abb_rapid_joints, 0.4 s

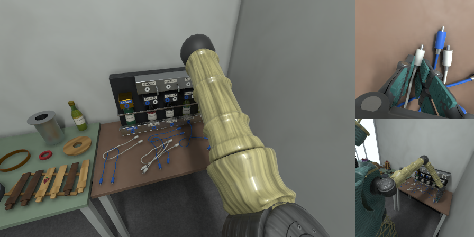R joints 115 27 -48 95 53 -41 118, 456 -793 20, -7 4 -100, 52 86 0, 14. Torso joints 639. Base. Head -42 37. Camera 115 -59 761, 59 -53 -60, -67 -74 0
MoveAbsJ [114.9,27.4,-48.0,94.6,53.4,-40.8,117.7], vmax, fine, tool0;
g_MoveTo 13.5;
Set_torso [638.7];
Set_base [0.0,0.0,0.0];
Set_head [-42.1,37.0];

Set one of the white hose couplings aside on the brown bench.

MoveAbsJ [119.6,24.6,-51.8,96.1,50.3,-43.6,116.0], vmax, fine, tool0;
g_MoveTo 0.5;
Set_base [-0.1,0.0,0.0];
Set_head [-41.9,37.0];
